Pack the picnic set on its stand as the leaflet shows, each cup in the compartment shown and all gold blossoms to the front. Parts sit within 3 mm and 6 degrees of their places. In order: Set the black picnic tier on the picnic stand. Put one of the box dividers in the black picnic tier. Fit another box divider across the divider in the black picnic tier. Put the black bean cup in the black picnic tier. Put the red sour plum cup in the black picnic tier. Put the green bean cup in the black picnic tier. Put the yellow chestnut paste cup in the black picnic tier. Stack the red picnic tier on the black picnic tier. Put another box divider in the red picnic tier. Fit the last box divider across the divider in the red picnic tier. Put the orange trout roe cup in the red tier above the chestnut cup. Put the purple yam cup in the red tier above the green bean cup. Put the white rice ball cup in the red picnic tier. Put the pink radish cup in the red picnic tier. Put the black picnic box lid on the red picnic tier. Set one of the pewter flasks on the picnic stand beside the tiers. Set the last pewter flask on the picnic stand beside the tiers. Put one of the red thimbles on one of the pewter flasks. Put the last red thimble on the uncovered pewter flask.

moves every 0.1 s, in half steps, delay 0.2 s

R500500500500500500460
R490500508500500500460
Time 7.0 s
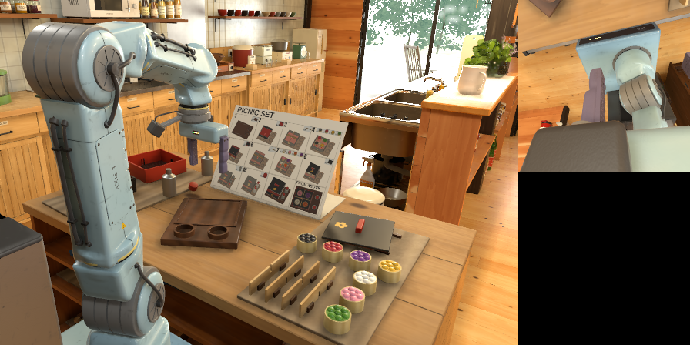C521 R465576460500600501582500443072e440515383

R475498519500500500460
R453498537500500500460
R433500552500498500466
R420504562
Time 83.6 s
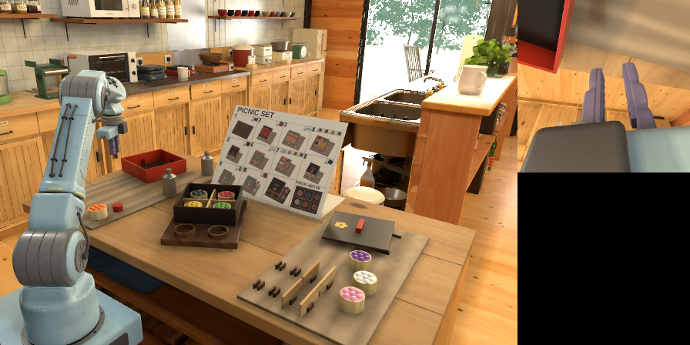C521 R378611587500600501481501402018e390549505

R496506510
hold
hold
hold
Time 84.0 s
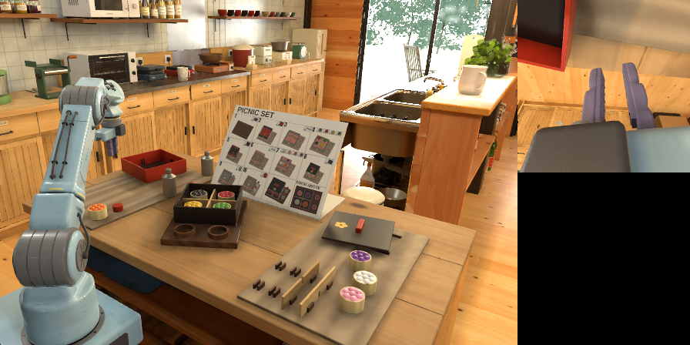C521 R375614591500600501474501403018e386555510

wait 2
R518498501500496500500
R538496503500488500500
R560494504500466500500
R576496502500446500500
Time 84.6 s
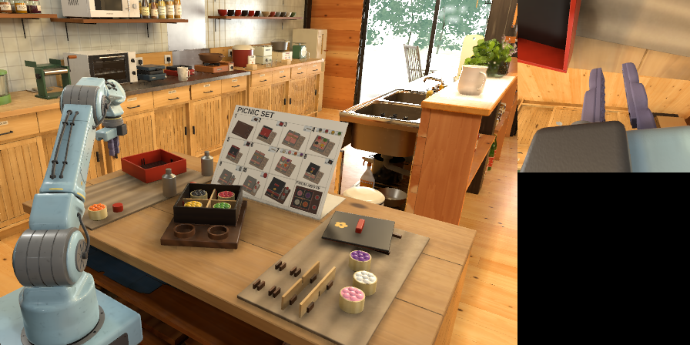C521 R377613591500600501477501403018e387555510

R588498502500434500500
R588500504500432500500
R586506504500430500500
R588510504500430500500
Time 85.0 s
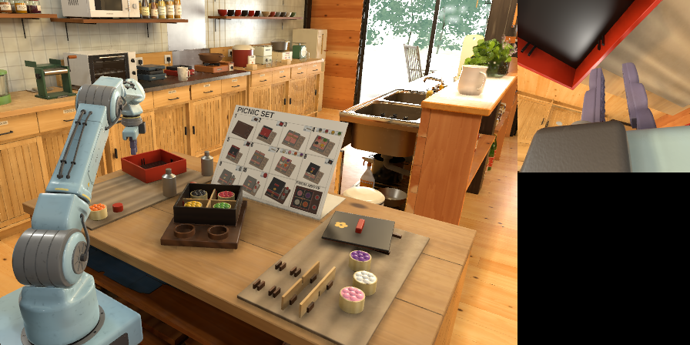C521 R397613592500600501525501403018e400555511

R580516504500438500500
R566520504500448500500
R546518501500468500500
R526514501502488500500
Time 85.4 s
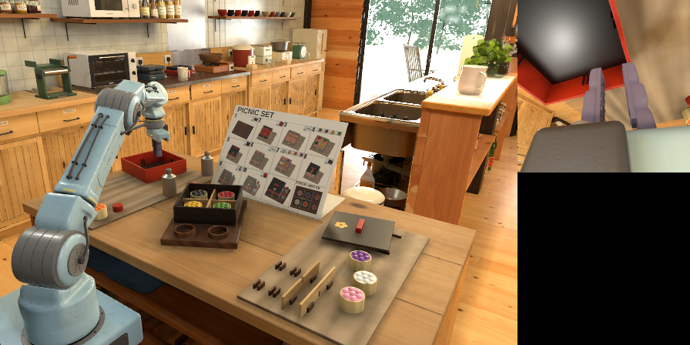C521 R413615593500600501563500422018e408558511

R510508500
R504504500500500498500
hold
hold
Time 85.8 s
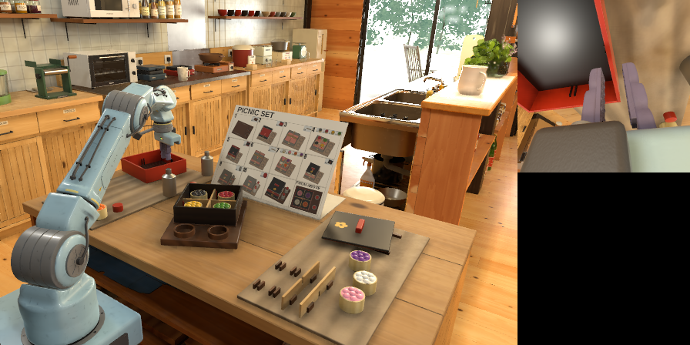C521 R418618593500600501571501429018e413559512

R500516500
R500532498
R502540498e514508502
R504534498
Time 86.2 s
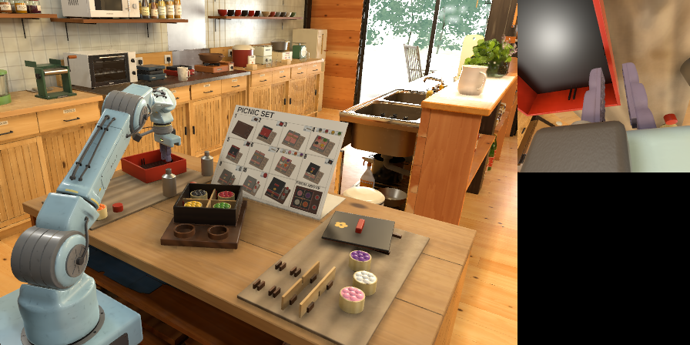C521 R418622593501600501571500429018e413560512

R504526498
R500516498
hold
R500502500
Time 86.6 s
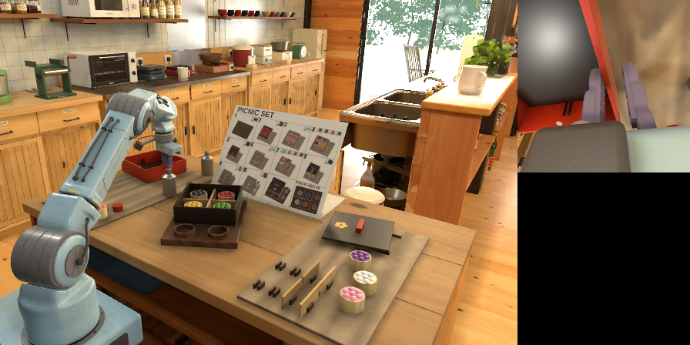C521 R418627593501600501571500429018e415561512

R500500500500498500482
hold
hold
hold
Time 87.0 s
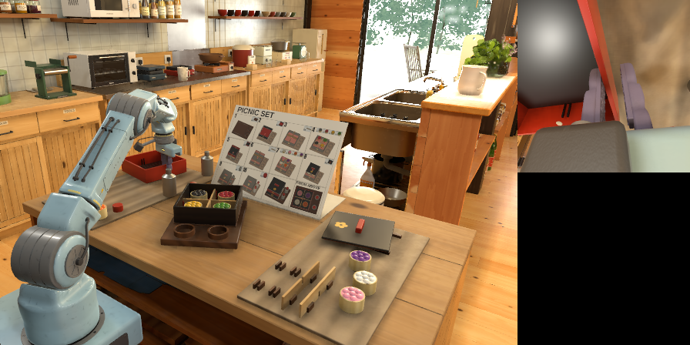C521 R419628593501600501571500430006e415561512

hold
hold
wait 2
R500482500
R502460498500494500500
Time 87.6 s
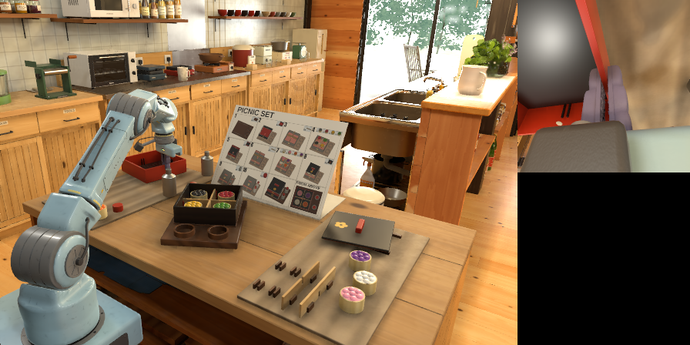C521 R419628593501600501571500430004e415561512

R506432490500478502500
R514416482500460502500
R527418473502444502500
R533432463502434502500
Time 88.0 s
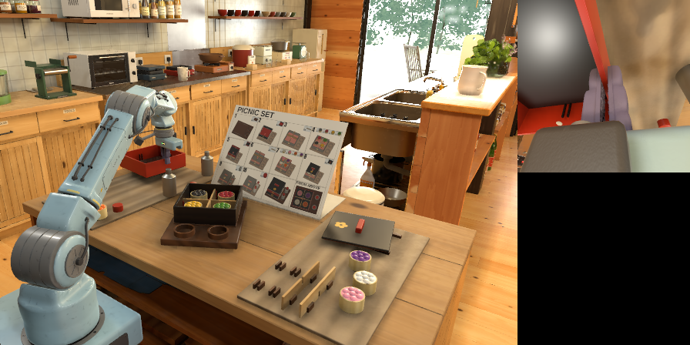C521 R420617591500600500579500439004e415557510

R541442455500430502500
R543450449500430502500
R548462445500430502500
R552468441500430502500
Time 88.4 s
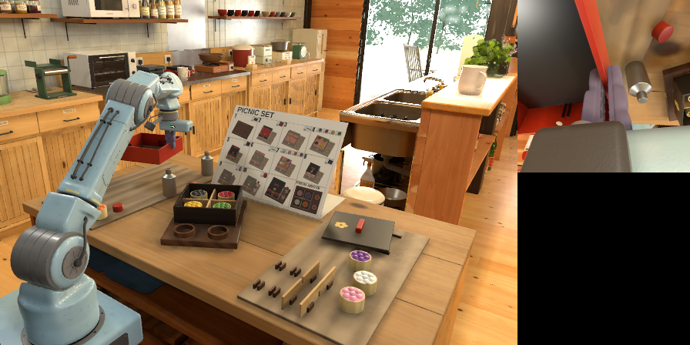C521 R426604584500600500598500478004e419550503

R554474441500430502500
R554480441498432500500
R556484440498430500500
R554488439498430502500
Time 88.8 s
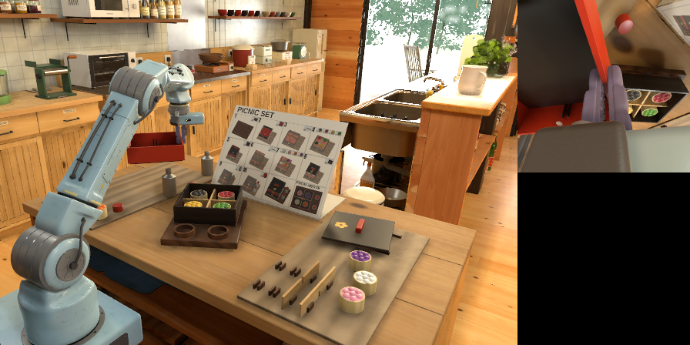C521 R438597572500600500595500532004e426542491

R556490438498430502500e536480445
R556494438498430502500
R556498438498430502500
R556502438498432502500
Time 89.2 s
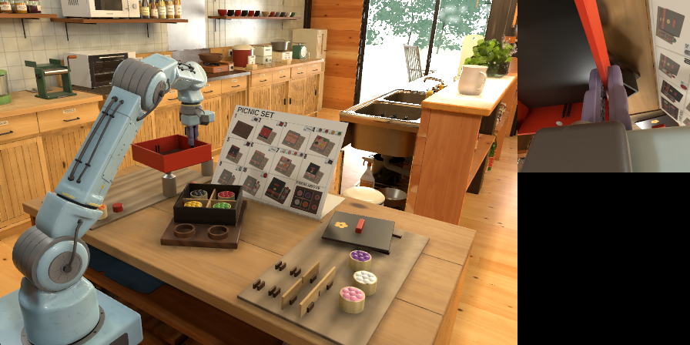C521 R450595558501600499565500576004e433536480

R558510436498440500500
R556520440500452500500
R535536461500474502500
R512548486498492500500
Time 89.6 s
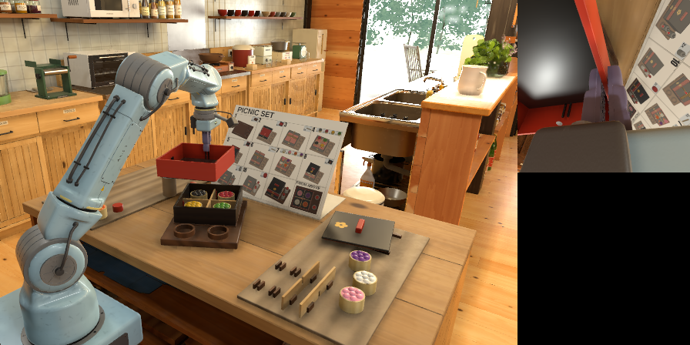C521 R464596543503600499515501599004e440532465

R500546498
R500534500498500500500
R500518498
hold
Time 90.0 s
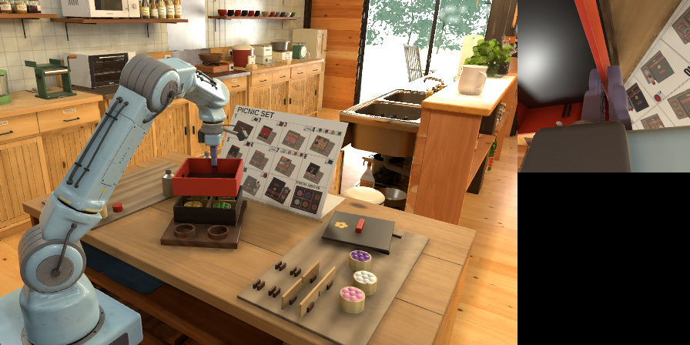C521 R467605540503600499507501600004e442533465

hold
hold
R500510500498500502500
R500520500
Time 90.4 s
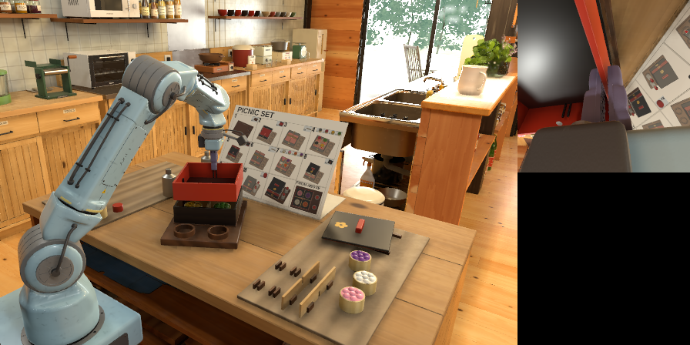C521 R468608539503600499507501600004e443534465

R502520500498500502500
R500512500
R498506502
R496502504
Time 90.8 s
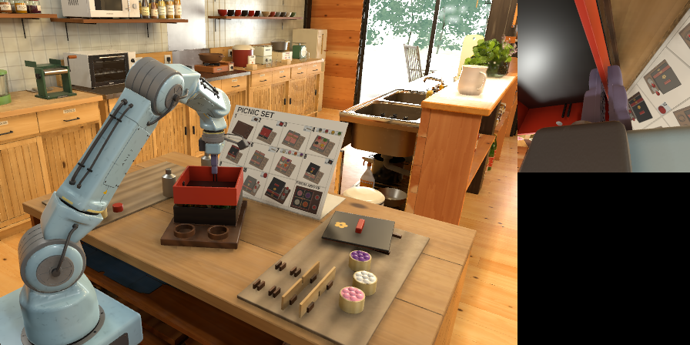C521 R468611540501600498507501600004e444535466

R498500502500500502500
R500500500502500504500
R502500498
R502500498502500502500
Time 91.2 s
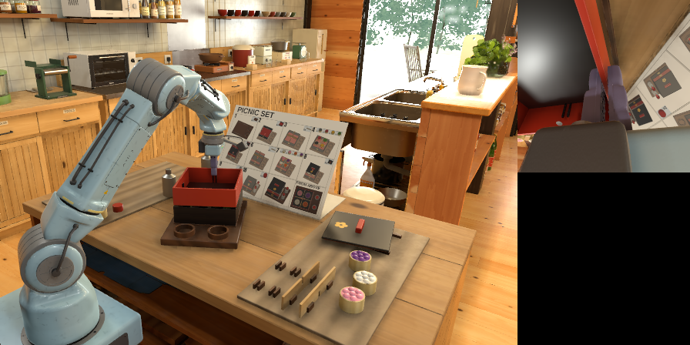C521 R467612540501600498507501600004e445536467

R500502498
hold
hold
hold
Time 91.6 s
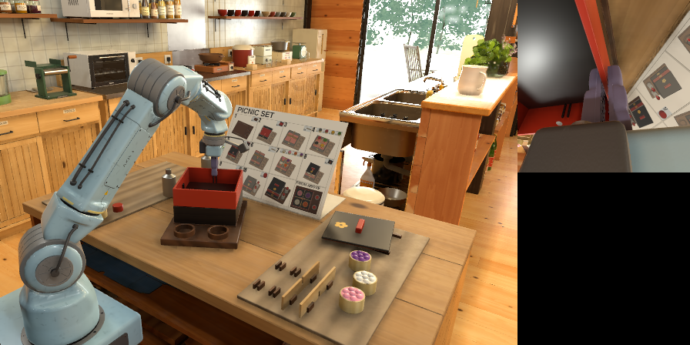C521 R467612540499600501508500600004e446536466

R500502500500500500510
R500502500500500500507
hold
hold
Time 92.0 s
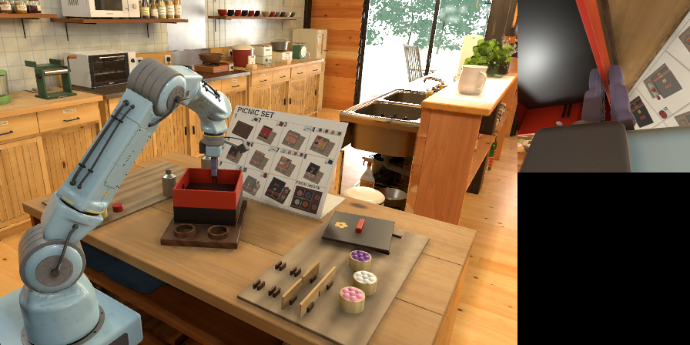C521 R467613540500600501508499600013e445536466

R500492498
R500476496
R500454494
R502436492
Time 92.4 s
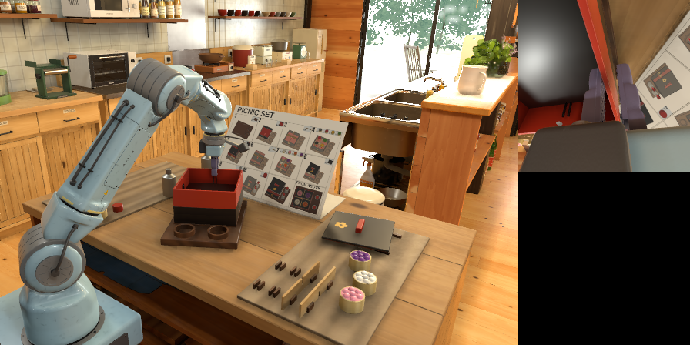C521 R468611539499600500508500600013e445535465

R513434474500506500503
R532450443500514500500
R546470421498526500500
R548484415498538500500
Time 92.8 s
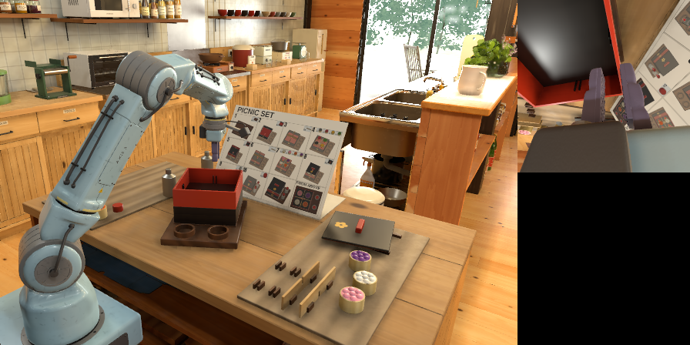C521 R471597533500600501513499599016e441530459

R544494419500546500500
R544498419500550500500e489484456
R546500421500550500500
R546502423500550500500
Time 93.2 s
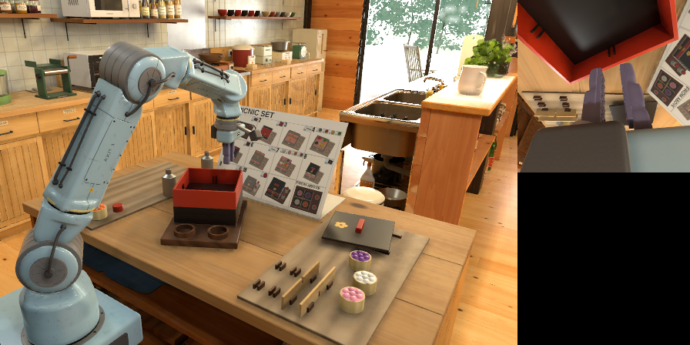C521 R480595517500600501540500592016e438526451

R542502423500550500500
R542506423498548500500
R544508423498548500500
R544510423500548500500
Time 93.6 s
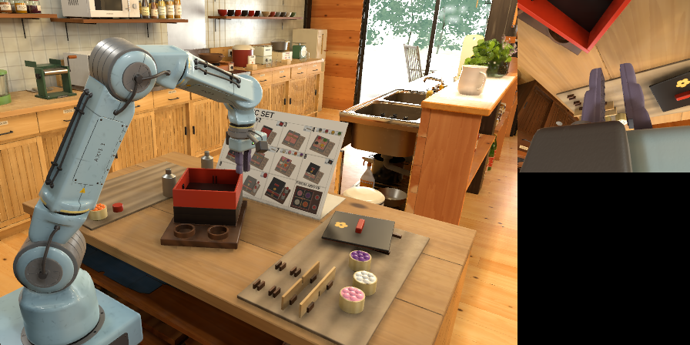C521 R490596500500600501571499570016e436524443

R544510421500550498500
R544512423498550498500
R544514425498548500500
R544516425500548500500
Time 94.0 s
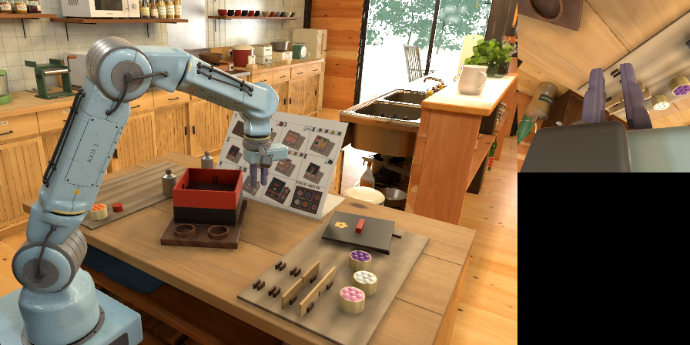C521 R500598482501600501592499539016e436523438

R544520425500550500500
R542524425500548500500
R542526427500548500500
R542528427498548500500
